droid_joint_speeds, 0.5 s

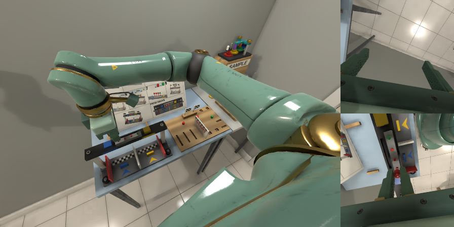R joints 94 18 -79 106 -137 126 143, 427 -29 194, 0 -1 -100, -99 17 0, 13. L joints 141 58 -128 105 -102 100 -172, 475 338 249, 0 0 -100, 0 100 0, 110. Torso joints 279. Base. Camera 155 -45 532, 54 -39 -74, -58 -81 0

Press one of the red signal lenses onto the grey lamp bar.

[-0.03, -0.01, -0.02, -0.01, -0.02, -0.03, 0.01, 1.00, 0.00, 0.00, 0.00, 0.00, 0.00, 0.00, 0.00, 0.00, 0.000, 0.000, 0.000, 0.000]
